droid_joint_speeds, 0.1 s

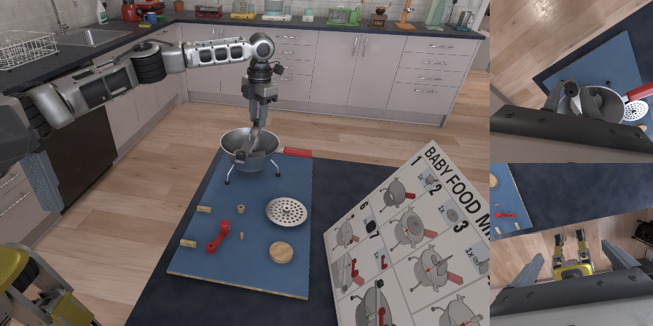R joints 140 28 -99 99 -44 98 -109, 331 -80 1222, 0 0 -100, 0 -100 0, 110. L joints 111 60 -111 43 99 -96 -154, 470 582 1040, 0 0 -100, 70 -72 0, 34. Torso joints 413. Base. Camera 574 -219 1438, -14 81 -57, 98 18 2

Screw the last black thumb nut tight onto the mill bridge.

[0.00, 0.00, 0.00, 0.00, 0.00, 0.00, 0.00, 0.00, 0.00, 0.00, 0.00, -0.01, 0.00, -0.01, 0.00, 0.65, 0.000, 0.000, 0.000, 0.00]
